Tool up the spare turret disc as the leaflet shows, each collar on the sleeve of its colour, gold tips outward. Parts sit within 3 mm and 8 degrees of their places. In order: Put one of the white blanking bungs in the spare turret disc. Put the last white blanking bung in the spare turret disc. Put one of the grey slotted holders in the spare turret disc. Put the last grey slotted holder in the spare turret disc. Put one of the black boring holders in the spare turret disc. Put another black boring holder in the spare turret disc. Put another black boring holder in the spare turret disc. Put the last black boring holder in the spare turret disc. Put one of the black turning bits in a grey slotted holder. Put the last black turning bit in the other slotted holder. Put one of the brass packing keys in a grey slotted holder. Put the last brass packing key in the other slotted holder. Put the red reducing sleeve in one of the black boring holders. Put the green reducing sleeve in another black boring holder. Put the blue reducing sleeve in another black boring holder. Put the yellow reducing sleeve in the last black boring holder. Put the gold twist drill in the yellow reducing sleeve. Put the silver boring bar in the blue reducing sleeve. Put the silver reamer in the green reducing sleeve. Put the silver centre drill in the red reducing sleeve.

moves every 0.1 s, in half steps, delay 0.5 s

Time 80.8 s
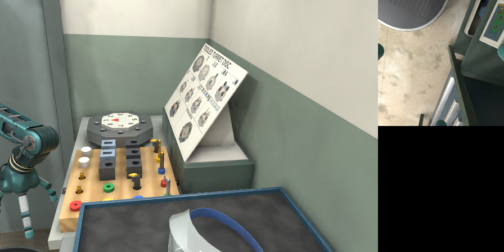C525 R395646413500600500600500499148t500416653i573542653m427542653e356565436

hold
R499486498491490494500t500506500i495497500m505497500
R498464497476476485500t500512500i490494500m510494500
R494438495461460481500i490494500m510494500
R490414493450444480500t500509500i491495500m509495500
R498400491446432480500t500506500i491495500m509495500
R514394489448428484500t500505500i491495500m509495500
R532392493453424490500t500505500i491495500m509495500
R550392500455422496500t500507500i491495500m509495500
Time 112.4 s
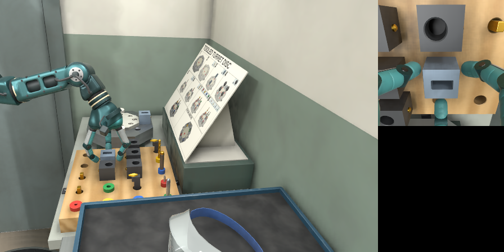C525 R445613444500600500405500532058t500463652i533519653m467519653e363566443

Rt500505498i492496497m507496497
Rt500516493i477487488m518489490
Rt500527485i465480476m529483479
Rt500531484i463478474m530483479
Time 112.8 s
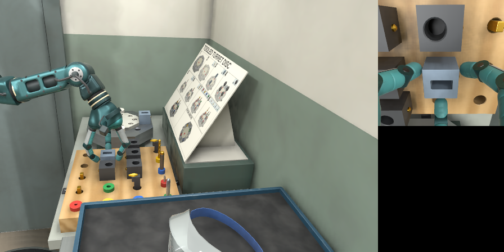C525 R445613444500600500405500532052t500466652i530517653m470517653e363566443

Rt500530485
Rm527484482
hold
R500482500
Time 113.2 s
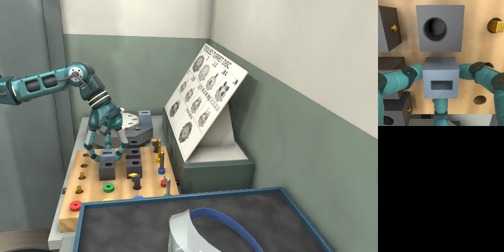C525 R445613444500600500405500532040t500469652i526515652m479512650e363566443

R500460500
R502442499
R501432502
R496430528500500503500
R492430563501498504500
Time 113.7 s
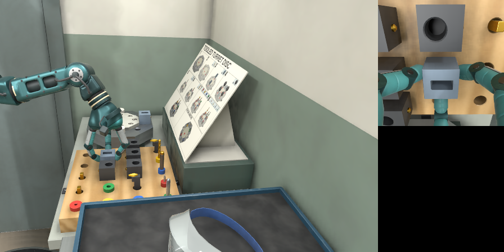C525 R445613444500600500405500532038t500470651i526515652m481511649e363566443

R486450595501498504500
R477476617499498506500
R463494625i464478475m526485483
R455496621500500503500i464478475
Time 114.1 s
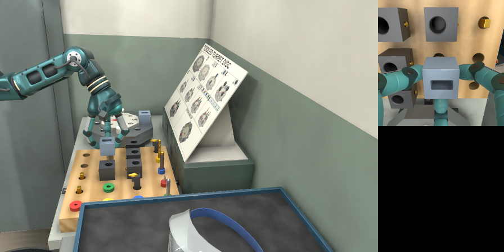C525 R445601444500600500405500532038t500470651i526515652m481511649e366566444

R444496613i464477475
R436496609499500498500i464477475
R429498605498502497500i464477475m526485484
R424500599499502496500i464477475
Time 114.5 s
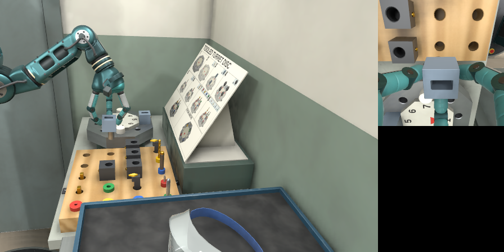C525 R442593466497600500405497530038t500470651i526515652m481511649e372565448

R440512570499500496500i464477475
R465528536500500497500i464477475
R487526512t500530485i464477474
Ri464477474
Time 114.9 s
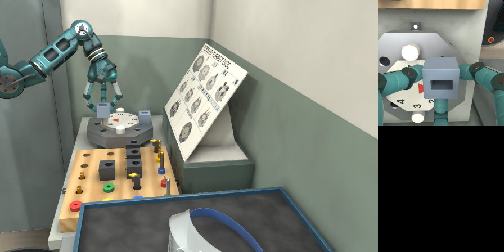C525 R430593491498600498405498531038t500470651i526515652m481511649e372565455

R500498497i464477474
Ri464476474
Ri464476474m525485484
R497500500i465476474
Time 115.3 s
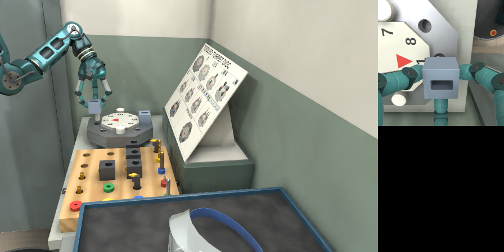C525 R419597504501600497405502531038t500470651i526515652m481511650e369564459

R499504498i465476474m525485485
R500506497500502500500i465476474
R500506497i465476474
R499506498i465476474
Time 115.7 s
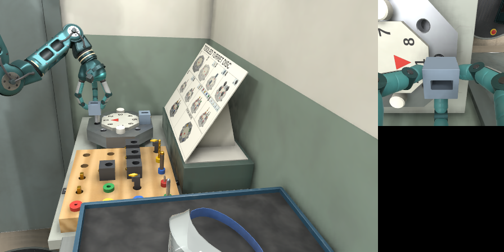C525 R419598504500600498405501531038t500470651i526515652m481511650e369564459

R498506501i465476474
R497506500i465476474
R499508498t500530484i465476474
R499506498i465475474
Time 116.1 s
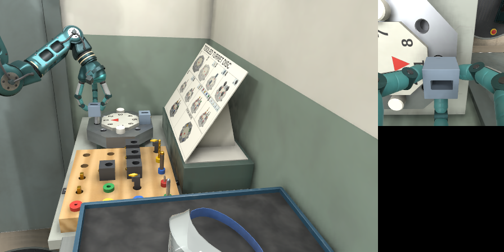C525 R419599504500600498405501532038t500470651i526515652m480511650e368565459

R499506498i465475473m525485485
R499506498i465475473m525485485
R499508498i465475473m525485485
R499508498i465475473m524485485
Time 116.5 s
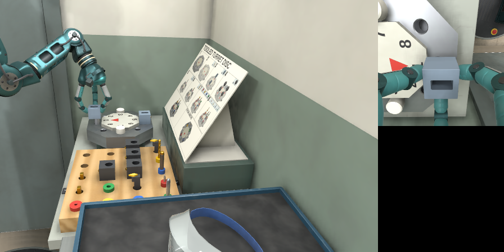C525 R419602504500600498405501532038t500470651i526515652m480511650e368565458

R499506498i465475473
R499506498i465475473m524485486
R499506498i465475473
R499506498i465475473
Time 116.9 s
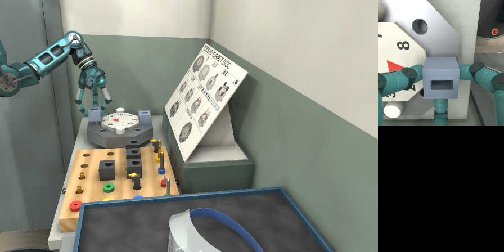C525 R419604504500600498405501532038t500470651i526515652m480511650e368565457

R499506498i465475473
R499504498i465475473m524486486
Ri465475473
Ri465475473
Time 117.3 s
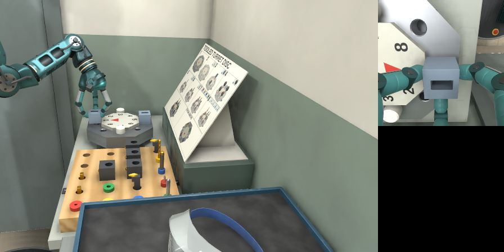C525 R419606504500600498405501532038t500470651i526515652m480511650e367565457

Ri465475473
R499500498t500528486i467478476m521487488
R499500498500498500500t500513495i484488492m510494496
Rt500499500i500500501m500500501
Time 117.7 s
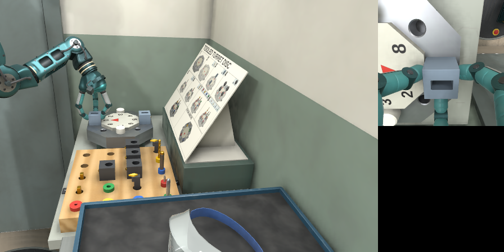C525 R419608504500600498405501532038t500470651i526515652m480511650e367565456

Ri501500500m499500500
Rt500499500i501501500m499501500
Rt500499499i501501499m499501499
R502498499t500497500i503502500m497502500
R502484499t500494500i505503500m490506501
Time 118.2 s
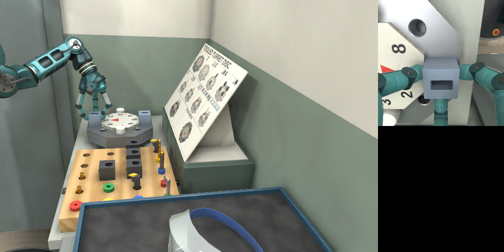C525 R419608504501600499405501532039t500470651i526515652m480511650e367565456

R502462499t500494501m490506502
R523452488502510499500t500497501
R554456472502526499500t500500501
R582472452501540502500
R596488434501546502500t500501500
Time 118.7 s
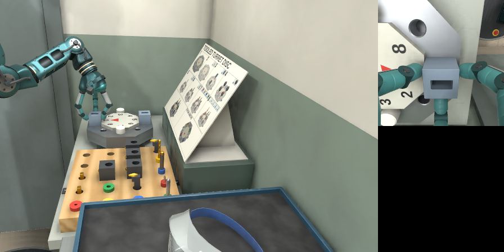C525 R419608504500600498405501531045t500466651i529517652m478513650e367565456

R596498421502548499500
R592500412500550497500
R584500405499550498500
R575500400500548500500
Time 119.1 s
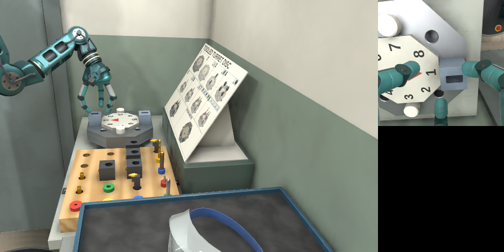C525 R426599500501600500410501544059t500462653i533519652m468519652e370564459

R567500396499546498500
R561500390499546498500
R552500385499544498500
R544500381498544501500
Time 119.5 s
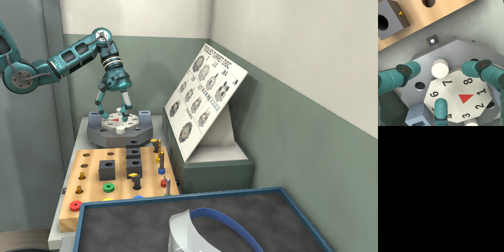C525 R447598482500600501432500573059t500462653i533519652m468519652e381562459

R533510383498542501500
R524526391497538500500
R513542420497528500500
R505552464
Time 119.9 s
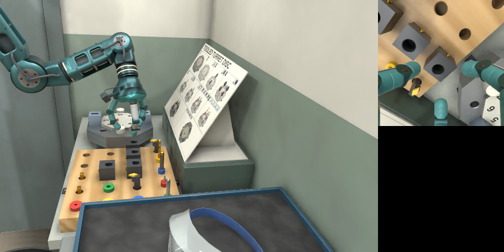C525 R460598458500600501461499592059t500462652i533519652m468519652e392559455

R500552490499504498500
R499546498
R498530501
hold
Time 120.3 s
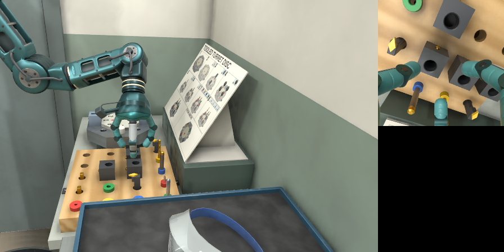C525 R466602433500600501490499600059t500462652i533519652m468519652e400556447

hold
hold
Rt500501500i499499500m501500500
Rt500507500i494497500m506497500
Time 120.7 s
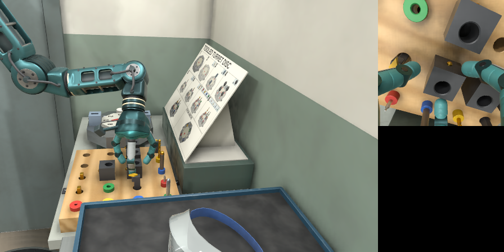C525 R467612430500600500494500600059t500462652i533519652m468519652e400556445

Rt500512500i490494500m510494500
Rt500512500i490494500m510494500
Rt500503499i494497498m504497498
Rt500509494i482490491m517490491
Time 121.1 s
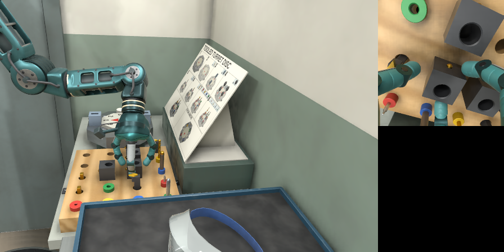C525 R467613430500600500494500600059t500462652i533519652m468519652e399556445

Rt500519489i469482481m530483481
Rt500524486i463479475m536479476
Rt500521489
Ri464480477
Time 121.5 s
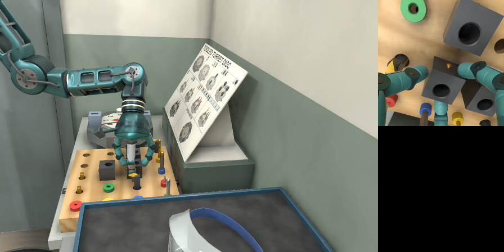C525 R466613431500600500494500600044t500473653i529517653m473516653e399556445

hold
R501482502
R501460502
R502442499
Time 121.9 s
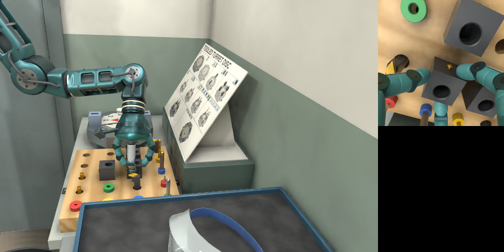C525 R467613431500600500494500600039t500477649i527515652m474515651e399556445

R500432500
R507420510503502498500
R515408524508506491500
R531410545515512479500
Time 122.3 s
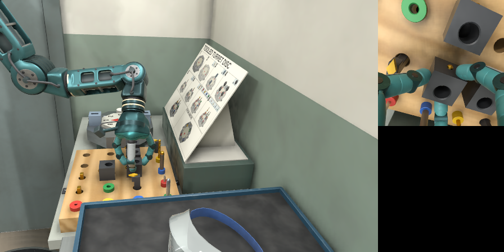C525 R467611431500600500494500600038t500478649i526515651m474515651e399556445

R546420568522516466500t500518491i464481477m536480476
R547436590532522456500i464481477m536480476
R536454603542528452500i464481477m536481476
R518472611552538456500i464481477m536481476
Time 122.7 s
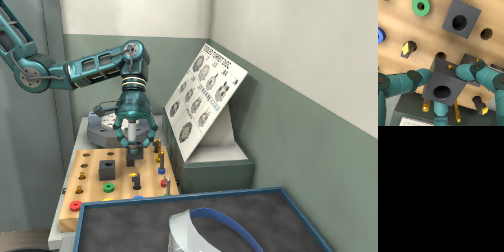C525 R468596432502600502495498600038t500478649i526515651m474515651e401555445

R500486617561548465500i464481477m536481476
R489496613565554477500i464482477m536481476
R486500605567556490500i464482477m536481476
R488500598566560501500i464482477m536481476
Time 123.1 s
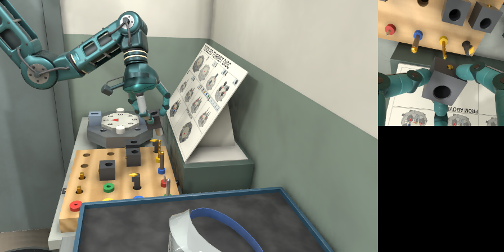C525 R477581446526595515505483598038t500478649i526515651m474515651e404553448

R489500593563562511500i464482477m536481476
R492500590559562523500i464482477m537481476
R492498590555562534500i463482477m537481476
R492494593547562543500i463482477m537481476
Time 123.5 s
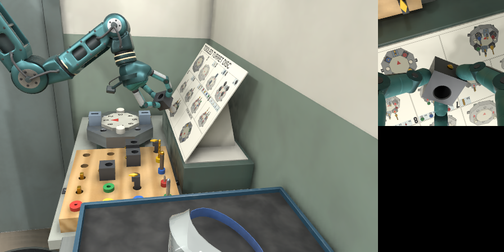C525 R480577474562570536529437572038t500478649i526515651m474515651e395558451

R490496594540562550500i463483477m537481475
R481496596530560557500i463483477m537481475
R467498594519556563500i463483477m537481475
R446506585507550570500i463483477m537481475
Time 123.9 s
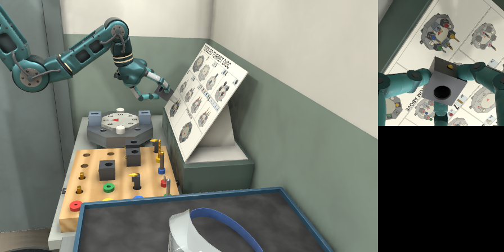C525 R479577492572560534555420525038t500478649i526515651m474515651e392559456

R425522570495542574500i463483477m537482475
R415544543484530566500t500517492i463483477m537482476
R413564517480520554500i463483477m537482476
R437570502486510535500i463483477m537482475
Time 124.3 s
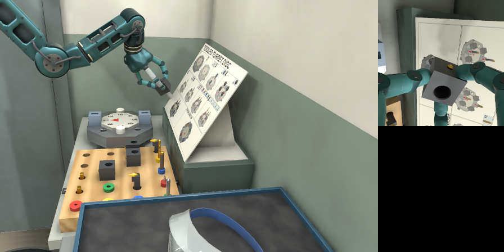C525 R476578514557580520580451466038t500478649i526515651m474515651e402551466

R467564499495504516500i463483477m537482475
R490540500501502504500i463484477m537482475
R499514498i463484477m538482475
Ri463484477m538482475
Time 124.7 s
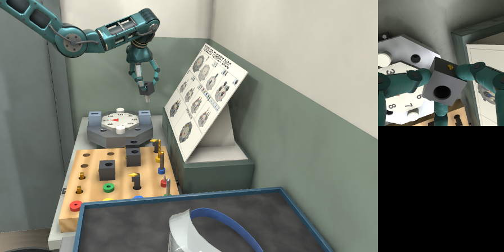C525 R459586527514599503582490444038t500478649i526515651m474515651e411538478

R499496498i463484477m538482475
Ri462484477m538482475
Ri462484477m538482475
Ri462484477m538482475
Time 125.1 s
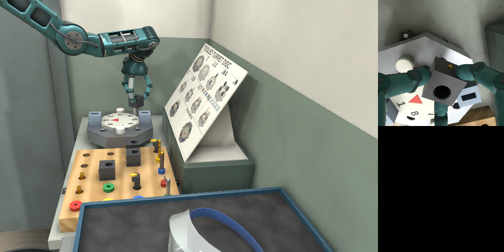C525 R452598528502600498581497441038t500478649i526515651m474515651e411537480

Ri462484477m538482474
Rt500516492i462484476m538482474
Ri462484476m538482474
Ri462484476m538482474
Ri462484476m538482474
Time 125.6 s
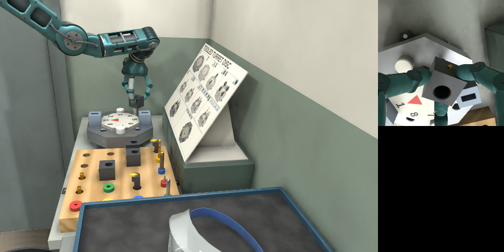C525 R453598528502600499581497441038t500478649i526515651m474515651e411537480

R499496498500502500500i462484477m538482474
R499500498498506501500i462484477m539482474
R502504499498508501500t500516493i462484477m539482474
R503504500501506502500i462484477m539482474
R500504500501504502500i462484477m539482474
R499506498500502500500i462484477m539482474
R499506498i462484476m539482473
R499506498i462484476m539482473
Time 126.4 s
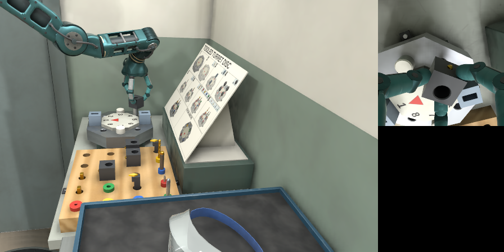C525 R452599527501600498579498439038t500478649i526515651m474515651e411537480

R500508500i462485476m539482473
R500508500i462485476m539482473
R500506500i462485477m539482474
R500506500i462485476m538482474
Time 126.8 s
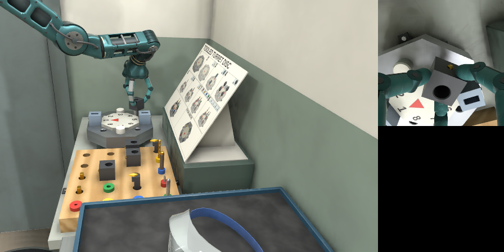C525 R453601528501600498577498437038t500478649i526515651m474515651e412537480

R499506498t500515493i462485477m538482474
R499506498i462485477m539482474
R499508498i461485477m539482474
R500508500i461485476m539482473
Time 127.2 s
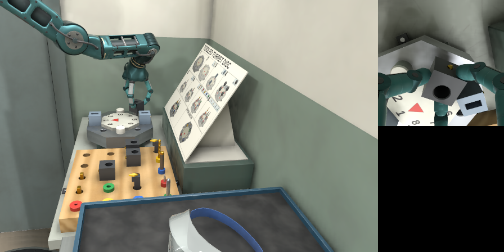C525 R453603528501600498577498437038t500478649i526515651m474515651e412537480

R499506498i461485477m539482474
R499506498i461485477m539482474
R499506498i461485477m539482474
Ri461485476m539482473
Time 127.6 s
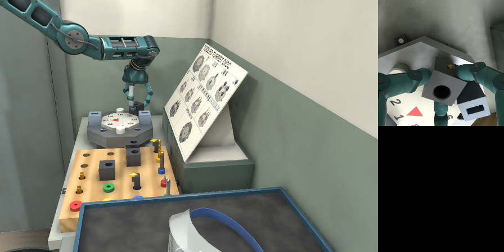C525 R453605528501600498577498437038t500477649i526515651m474515651e412537480

Ri461485476m539482473
Ri461485476m539482473
Ri461485476m539482473
R499500498t500510496i474488487m527487485
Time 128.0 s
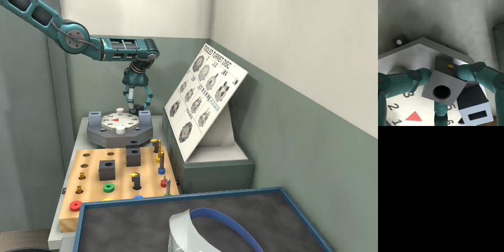C525 R453608528501600498577498437038t500477649i526515651m474515651e413536480

R499500498500502500500t500502499i493497498m507497498
Rt500499500i501500500m499500500
R499500498500502500500t500498500
Rt500498500i501500500m499501500
Rt500498500i501501500m499501500
R502492499t500492501i504502500m495503500
